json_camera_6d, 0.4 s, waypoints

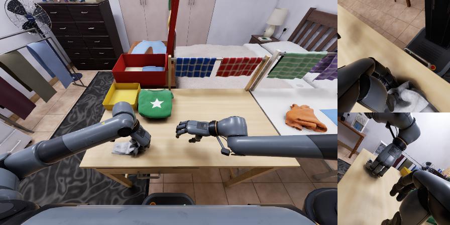R 77 120 553, -35 53 78, -89 -46 -9, 49, tips 17 14 124, 27 80 125, 6 80 125, -16 80 121. L -154 167 573, -39 56 73, -89 -43 -16, 2, tips 18 -44 119, 25 -62 123, 6 -63 123, -14 -63 121. Base. Head 0 50. Camera 1350, 0 -64 -77
{"right": {"position": [0.077, 0.120, 0.553], "rotation": [-0.310, 0.717, -0.625, -0.885, -0.457, -0.085], "gripper": 0.049, "thumb": [0.017, 0.014, 0.124], "index": [0.027, 0.080, 0.125], "middle": [0.006, 0.080, 0.125], "ring": [-0.016, 0.080, 0.121]}, "left": {"position": [-0.154, 0.167, 0.573], "rotation": [-0.225, 0.715, -0.662, -0.892, -0.425, -0.156], "gripper": 0.002, "thumb": [0.018, -0.044, 0.119], "index": [0.025, -0.062, 0.123], "middle": [0.006, -0.063, 0.123], "ring": [-0.014, -0.063, 0.121]}, "base": [0.000, 0.000, 0.000], "head": [-0.001, 0.872]}

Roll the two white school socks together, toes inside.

{"right": {"position": [0.077, 0.120, 0.554], "rotation": [-0.312, 0.716, -0.625, -0.885, -0.459, -0.084], "gripper": 0.049, "thumb": [0.016, 0.015, 0.124], "index": [0.026, 0.080, 0.125], "middle": [0.006, 0.080, 0.125], "ring": [-0.015, 0.080, 0.121]}, "left": {"position": [-0.162, 0.164, 0.573], "rotation": [-0.231, 0.717, -0.658, -0.933, -0.356, -0.061], "gripper": 0.000, "thumb": [0.020, -0.064, 0.109], "index": [0.024, -0.045, 0.117], "middle": [0.006, -0.053, 0.120], "ring": [-0.014, -0.058, 0.121]}, "base": [0.000, 0.000, 0.000], "head": [0.007, 0.871]}
